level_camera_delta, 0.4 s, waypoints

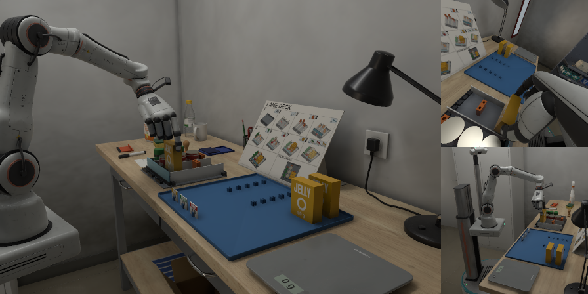R -181 280 1239, 18 98 11, 51 1 -86, 55, tips 22 14 176, 21 117 178, 9 64 89, -14 61 79, -31 60 72. Base. Camera 423, 0 23 97, 100 2 0

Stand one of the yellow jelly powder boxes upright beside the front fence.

R497526498500500500485t501513499i501487499m500500500r500500499l501499501 B500500500
